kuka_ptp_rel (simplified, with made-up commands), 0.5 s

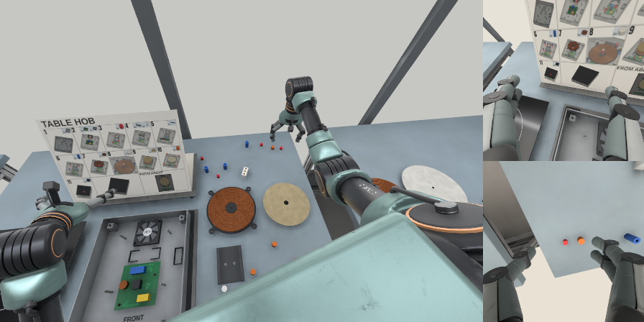R joints 39 23 69 19 -109 -69, 584 -420 959, 0 0 -100, 50 87 0, 86, tips 0 -52 145, 12 51 147, -12 51 147. L joints -6 15 139 0 -80 91, 509 293 1067, 80 13 -59, -2 -97 -24, 126, tips 0 75 145, 12 -74 147, -12 -74 147. Torso joints 782. Base. Head -22 52. Camera 124 -29 1537, 57 -23 -79, -37 -93 0

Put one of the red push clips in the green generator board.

R: PTP_REL {A1 1.54, A2 -0.50, A3 -4.44, A4 -1.14, A5 2.60, A6 19.82}
R: GRIP(61.0)
R: SET_thumb({thumb_x 0.0, thumb_y 13.8, thumb_z 0.0})
R: SET_index({index_x 0.0, index_y -11.5, index_z 0.0})
R: SET_middle({middle_x 0.0, middle_y -10.5, middle_z 0.0})
L: PTP_REL {A1 0.04, A2 -0.06, A3 -0.05, A4 -0.02, A5 0.00, A6 -0.06}
